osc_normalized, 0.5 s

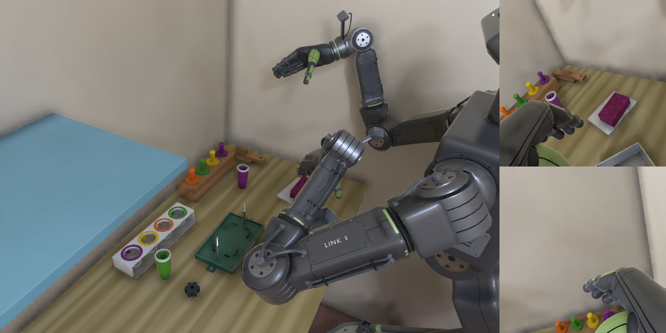R 562 -128 405, 12 82 -56, 99 -16 -4, 96, tips 15 -12 123, 21 106 124, 4 106 125, -13 107 122, -28 104 102. L 332 35 224, -10 -25 -96, -90 43 -2, 96, tips 15 9 124, 21 -102 125, 4 -102 125, -13 -103 122, -28 -102 104. Base. Camera 35 799 817, 47 -67 -58, -80 -60 5

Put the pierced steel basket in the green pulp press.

[0.000, -0.002, 0.000, 0.000, 0.000, 0.000, -1.00, 0.000, 0.000, 0.000, 0.000, 0.000, 0.000, 0.000, 0.000, 0.000, 0.000, 0.000, 0.000, 0.000, 0.000, 0.000, 0.019, -0.289, -0.604, -0.058, -0.209, 0.105, -0.99, 0.000, 0.000, 0.000, 0.000, 0.000, 0.000, 0.000, 0.000, 0.000, 0.000, 0.000, 0.000, 0.000, 0.000, 0.000, 0.000, 0.000, 0.000]
